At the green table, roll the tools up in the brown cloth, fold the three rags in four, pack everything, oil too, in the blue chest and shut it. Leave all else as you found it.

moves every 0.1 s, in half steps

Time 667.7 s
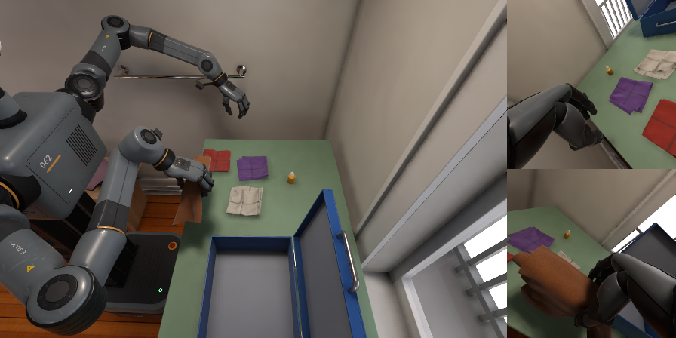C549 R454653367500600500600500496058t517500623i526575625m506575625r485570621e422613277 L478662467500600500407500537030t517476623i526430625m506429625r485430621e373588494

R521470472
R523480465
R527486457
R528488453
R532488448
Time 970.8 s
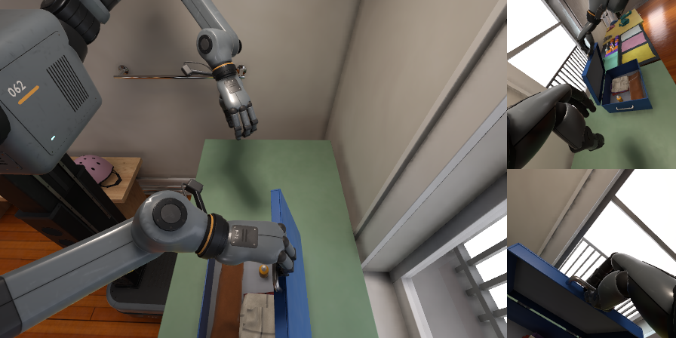C549 R509612296533594499594467497000t517539623i524550624m506548623r487551621e398558244 L485615387504600493450508586044t516484624i526423625m506423625r485423621e427529477

hold
R493494504
R490496503
R483496504500498497500
R475498505499500496500
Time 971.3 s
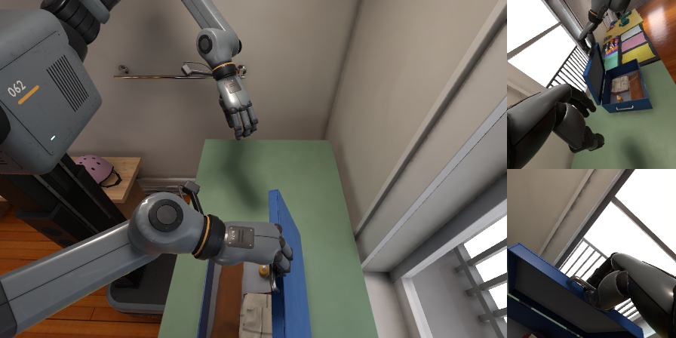C549 R507612296534594499594466497000t517539622i524550624m506548623r487551621e397558243 L485615387504600493450508586044t516484624i526423625m506423625r485423621e427529477

R470500504498500494500
R467502504499500493500
R463506505499500493500
R459508503499500493500
R457510505499500493500
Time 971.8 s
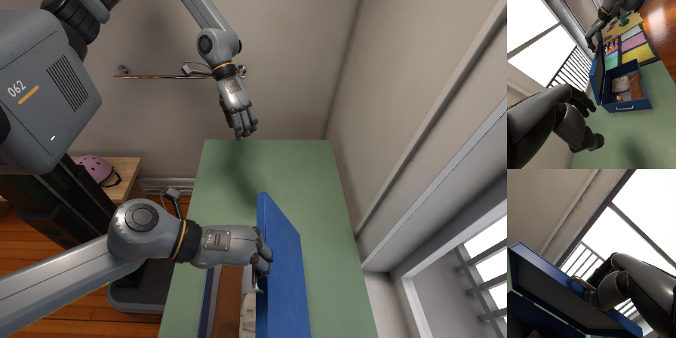C549 R499615296541591498591459497000t517539622i524550624m506548623r487551621e391557242 L485615387504600493450508586044t516484624i526423625m506423625r485423621e427529477

R456510503501500492500
R454514504500500490500
R454516504500500490500
R454516504500500490500
R454518504498500491500
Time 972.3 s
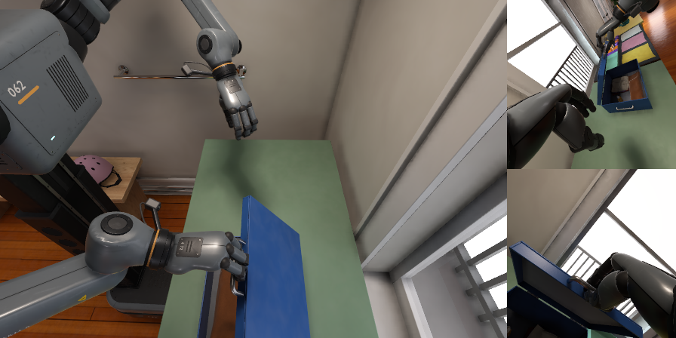C549 R489621296549587498587451497000t517539623i524550624m506548623r487551621e384556241 L485615387504600493450508586044t516484624i526423625m506423625r485423621e427529477

R454520504498500491500
R455522506501500492500
R455522506501500492500
R457522505499500493500
R460522505499500493500
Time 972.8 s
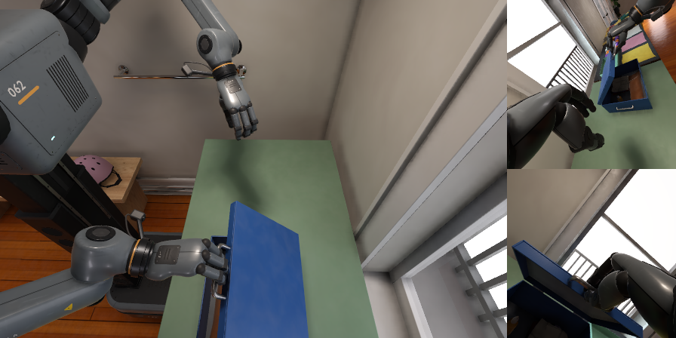C549 R480628296556583498583444498000t517539623i524550624m506549623r487551621e380557241 L485615387504600493450508586044t516484624i526423625m506423625r485423621e427529477

R464522507499500493500
R467520504499500493500e497516500 Le500502500
R470520504499500493500e496518498
R473518505501500494500e497516500 L497498503499500498500
R475514505499500496500e498512501
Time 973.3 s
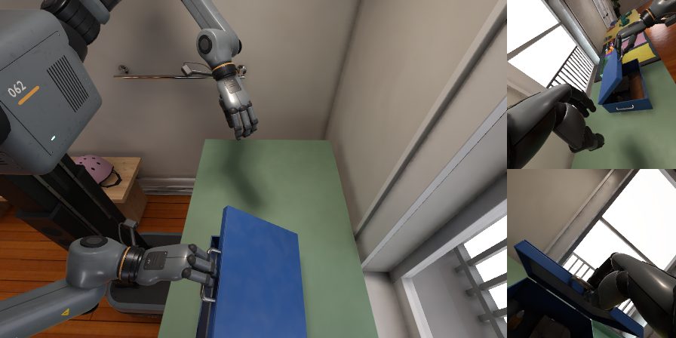C549 R474633297561579498579438498000t516539622i524550624m506549623r487551621e378561241 L485615387505600493450509586044t516484624i526423625m506423625r485423621e427530477

R483508504e500502500
R487500503500502500500
hold
hold
R490502503
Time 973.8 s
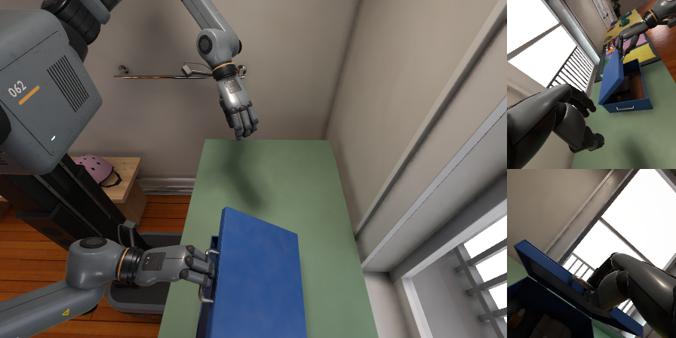C549 R473634297562578498578438498000t516539622i524550624m506549623r487551621e378562241 L486615387505600492450509586044t516484624i526423625m506423625r485423621e427530477

R488508502
R486512502500500500500
R484514503500500497500
R484516503499502496500
R481518503499502496500r500499500
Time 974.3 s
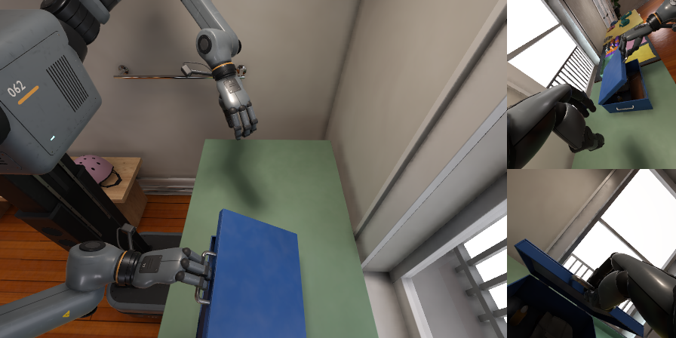C549 R471638297564577498576436498000t516540622i524550624m506548623r487551621e378565241 L485615387505600492450509586044t516484624i526423625m506423625r485423621e427530477

R480522501499500496500t503513495
R478524502501500494500
R477526504501502494500r500498499
R477526504501502494500
R477528504498500494500
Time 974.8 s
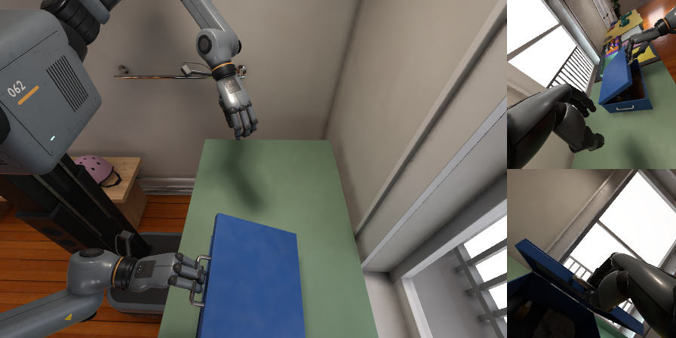C549 R467644297569573498573431497000t516540622i524550624m506548623r487551621e376572242 L485615387505600492450509586044t516484624i526423625m506423625r485423621e427530477

R477530504498500494500
R477530504499500493500
R477532504499500493500
R478532502501500494500
R480532504501502494500
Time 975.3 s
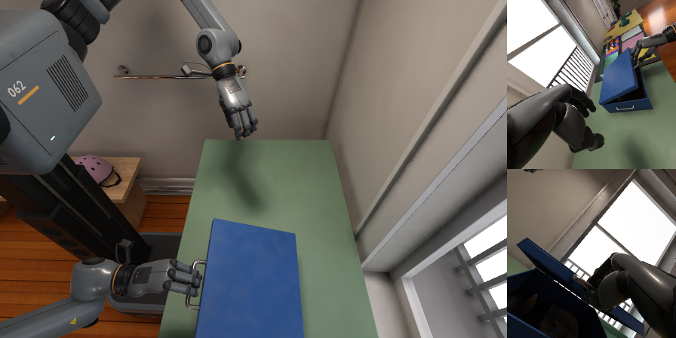C549 R463653297573568498568426498000t516540622i524550624m506548623r487550621e375579243 L485615387505600492450509586044t516484624i526423625m506423625r485423621e427530477

R480532504499502493500
R480532504499500493500
R481534503499500493500
R483532504e503530513
R484530503499502496500e505528512
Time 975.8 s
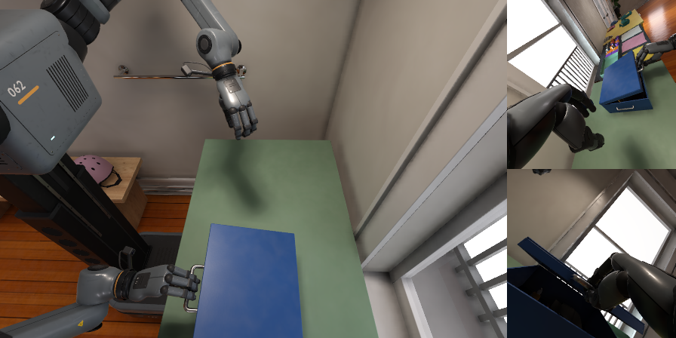C549 R460661297578563497563422498000t516540622i524550624m506548623r487551621e374588246 L485614387505600492450509586044t516484624i526423625m506423625r485423621e427530477

R484528503501500494500
R487526503501500494500
R487522503499500496500
R487520503
R488518505499500498500
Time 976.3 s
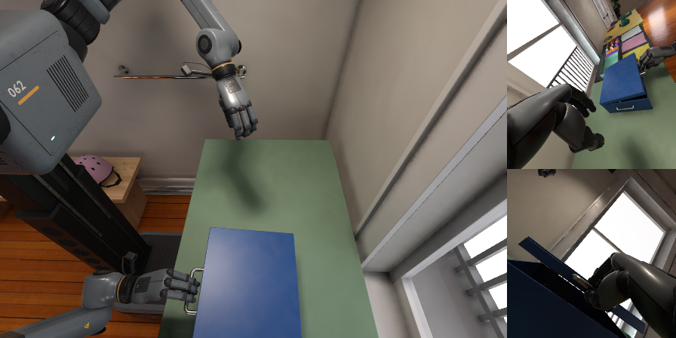C549 R459667297581559498559419498000t517540622i524550624m506548623r487551621e374594249 L485615387505600492450509586044t516484624i526423625m506423625r485423621e427530477

R490512503499502498500
Rt503513495
hold
hold
R491502502500500500500
R491508502
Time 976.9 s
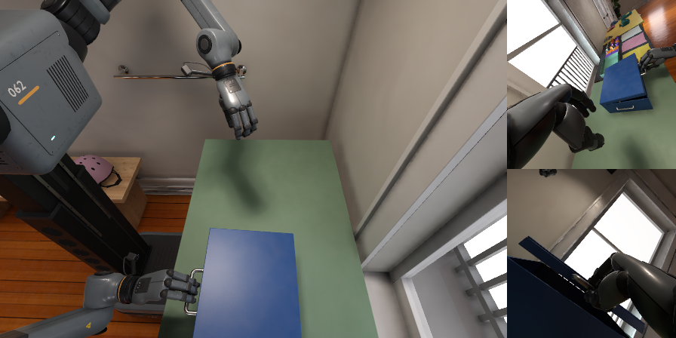C549 R459668297582558497558418498000t517540622i524550624m506548623r487551621e374596250 L485615387505600492450509586044t516484624i526423625m506423625r485423621e427530477

R491512502500500500500
R491512502499500498500
R491512502
R491512502500500497500r500499500
R490512503
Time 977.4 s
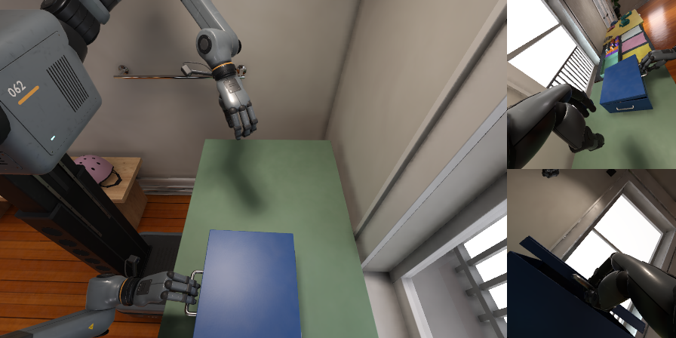C549 R458671297583556498556417499000t517540622i524550624m506548623r487551621e375598251 L485615387505600492450509586044t516484624i526423625m506423625r485423621e427530477

R490512503
R491512502499502498500r500498499
R491512502
R491510502
R491510502500500500500
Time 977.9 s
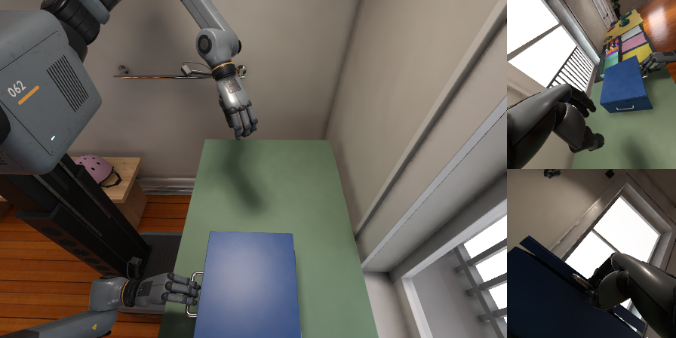C549 R458674297584555497555416498000t517540622i524550624m506548623r487551622e375601253 L485615387505600492450509586044t516484624i526423625m506423625r485423621e427530477

R491508502499500498500
R491508502
R491506502
R491506502500500500500
R491508502
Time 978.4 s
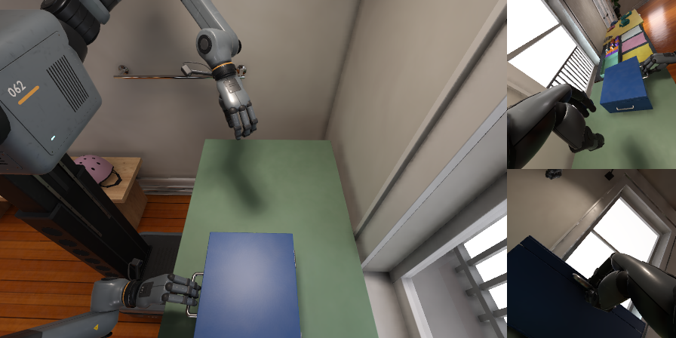C549 R458676297585553498553415499000t517540622i524550624m506548623r487551622e375602254 L485615387505600492450509586044t516484624i526423625m506423625r485423621e427530477

R497496500500500500500
R494494502t503512496i499490496
hold
hold
hold
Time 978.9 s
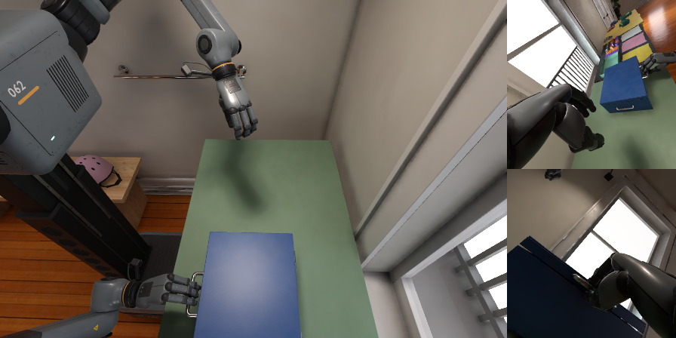C549 R458675297585553498553415499000t517540623i524550624m506548623r487550621e375602254 L485615387505600492450509586044t516484624i526423625m506423625r485423621e427530477

hold
hold
R491502502500502500500
hold
R491502502
R491502502
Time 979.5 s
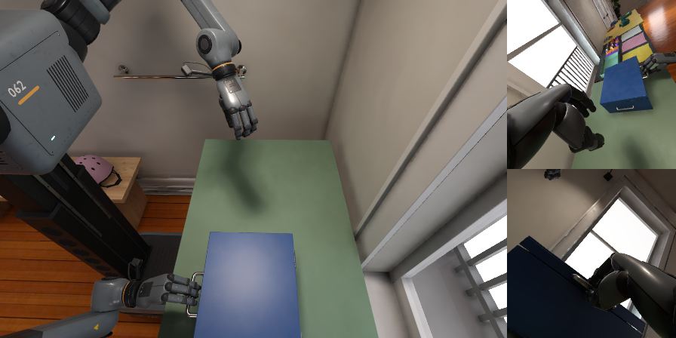C549 R458675297585553497553415498000t517540623i524551624m506548623r487551622e375602254 L485615387505600492450509586044t516484624i526423625m506423625r485423621e427530477

R491504502
R491504502
R491504502
hold
R491504502
R491506502
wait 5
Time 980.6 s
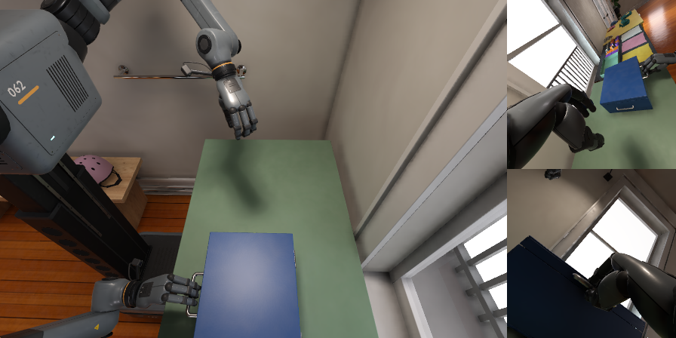C549 R458676297585552497552415498000t517541622i524551625m506549623r487551622e375603254 L485615387505600492450509586044t516484624i526423625m506423625r485423621e427530477

R494510502t501506498i500494498m500499500r500499500
Rt500499500i500499500m500499500r500499500
R491508502i500501500m500501500r500501500
Rt500498500i500500499m500502499r500502500
R490506500t500498500i500500499m500503500r500502499
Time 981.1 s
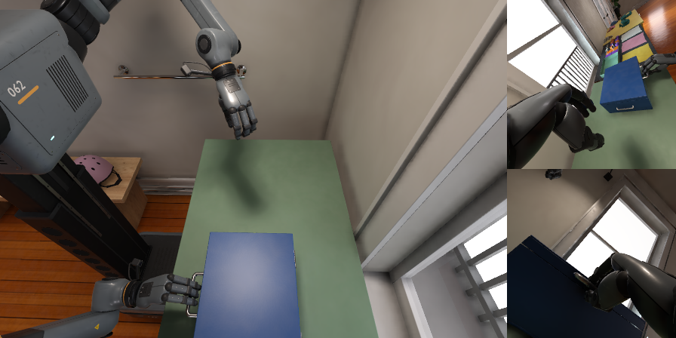C549 R458676297585553497552415498000t517539622i524555625m506551623r487554622e375603255 L485615387505600492450509586044t516484624i526423625m506423625r485423621e427530477

R490502500t500497500i500501499m500503500r500502499
R488500502t500490501i501511500m500511501r499510499
R487498500t500485501i502518499m500516500r499516499
R487496500t500486501m500521500r498518498
R489496499t500493500i501507500r499511499
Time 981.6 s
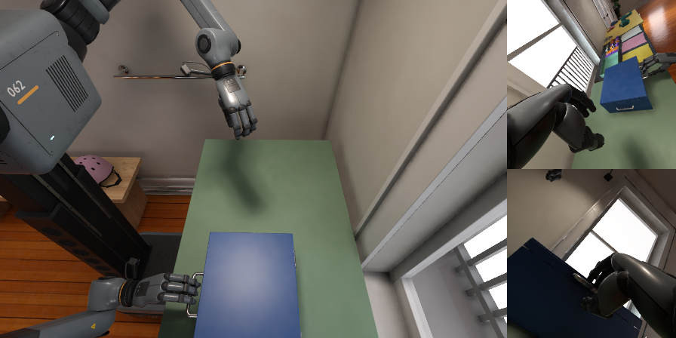C549 R455676298585553497553415498031t517524624i526572624m506571624r485573620e374603254 L485614387505600492450509586044t516484624i526423625m506423625r485423621e427530477

R487494497i500500501m500505501r500502500
R484490500t500499500i500498500m500498501
R480488501r500497500
R477488501m500498500
R482488500m500499500r500499500
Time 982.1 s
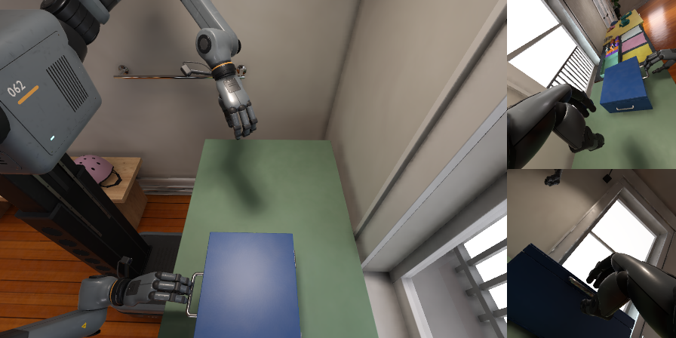C549 R450673298585553497553415498032t517522623i526571624m506572625r485571621e372600253 L485614387505600492450509586044t516484624i526423625m506423625r485423621e427530477

R489488499500500503500
R490484498499500506500
R488478495499500508500
R485470494502500512500
R486464493500500513500
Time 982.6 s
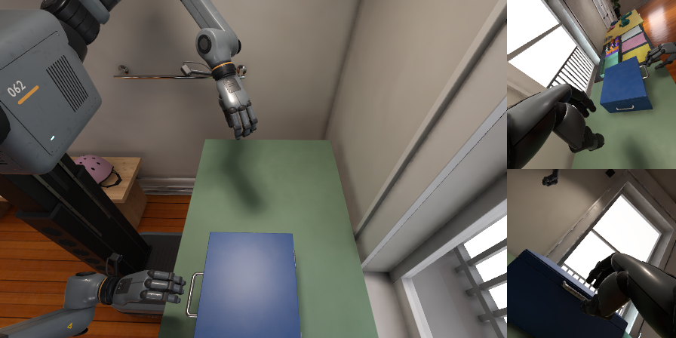C549 R447667297580559497559420498032t517522623i526571624m506571625r485571621e370593249 L485614387505600492450509586044t516484624i526423625m506423625r485423621e427530477

R495460491500500516500
R501458489500500516500
R510456487501500517500
R515456487501500517500
R520454486501500517500
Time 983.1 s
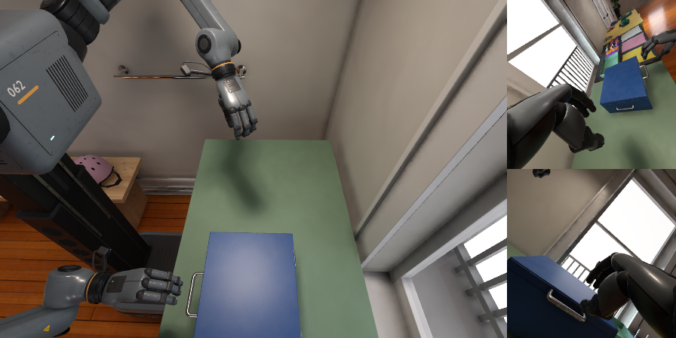C549 R448656294570572497572430498032t517522623i526571624m506571625r485571621e370577243 L485614387505600492450509586044t516484624i526423625m506423625r485423621e427530477

R520456486501500517500
R520456486501500517500
R520458486500500516500
R521458488500500516500
R521458488501500517500
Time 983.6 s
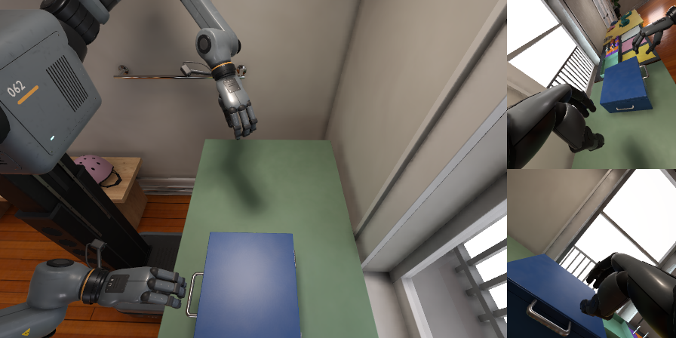C549 R453645290557582498582443497032t517522623i526571624m506571625r485571621e373558241 L485614387505600492450509586044t516484624i526423625m506423625r485423621e427530477

R524458488501500517500
R525458490501500517500
R525460490500500516500
R525460490500500516500
R526460491500500516500
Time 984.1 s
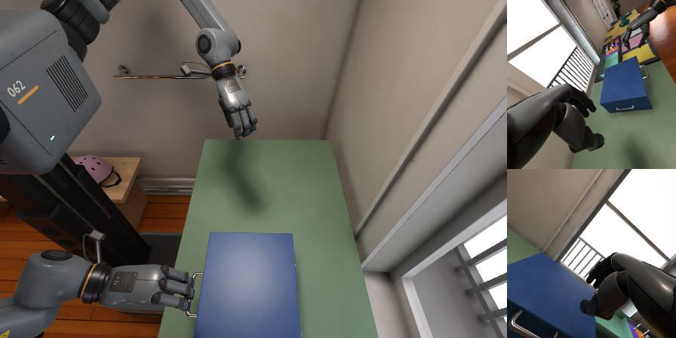C549 R460635287543590498590457497032t517522623i526571624m506571625r485571621e376540244 L485614387505600492450509586044t516484624i526423625m506423625r485423621e427530477

R526462491500500516500
R525468492500500513500
R519476495500500510500
R513484497501500507500
R509488498
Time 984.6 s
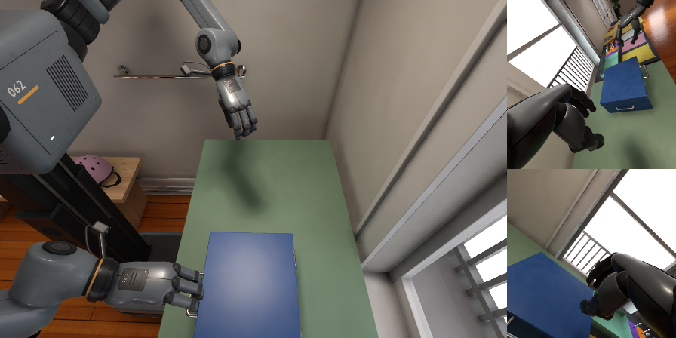C549 R464629286534594499594466497032t517522623i526571624m506571625r485571621e376530247 L485614387505600492450509586044t516484624i526423625m506423625r485423621e427530477

hold
R500498500500500500500
hold
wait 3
R500502500
hold
